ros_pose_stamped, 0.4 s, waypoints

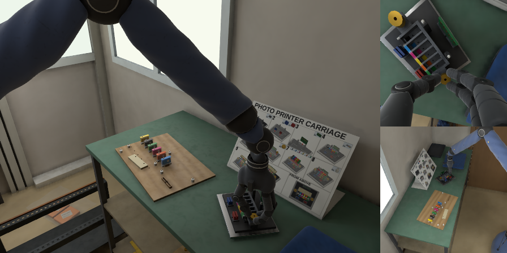R -185 -1038 70, -4 -1 -100, -86 -51 4, 10, tips 0 -17 175, 15 15 177, -15 16 177. Base. Camera -691 -567 736, 79 -39 -47, -45 -89 -1
pose: {position: {x: -0.1854, y: -1.0378, z: 0.0701}, orientation: {x: 0.868, y: -0.496, z: -0.017, w: 0.014}}
gripper: {position: 0.0100}
thumb: {thumb_x: 0.0000, thumb_y: -0.0167, thumb_z: 0.1754}
index: {index_x: 0.0152, index_y: 0.0153, index_z: 0.1770}
middle: {middle_x: -0.0152, middle_y: 0.0164, middle_z: 0.1775}
base: {forward: 0.0000, left: 0.0000, turn_left: 0.000}

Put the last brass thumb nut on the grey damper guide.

pose: {position: {x: -0.1845, y: -1.0404, z: 0.0681}, orientation: {x: 0.592, y: -0.806, z: -0.017, w: 0.006}}
gripper: {position: 0.0000}
thumb: {thumb_x: 0.0000, thumb_y: 0.0013, thumb_z: 0.1673}
index: {index_x: 0.0152, index_y: 0.0018, index_z: 0.1718}
middle: {middle_x: -0.0152, middle_y: -0.0001, middle_z: 0.1706}
base: {forward: -0.0001, left: 0.0000, turn_left: 0.000}
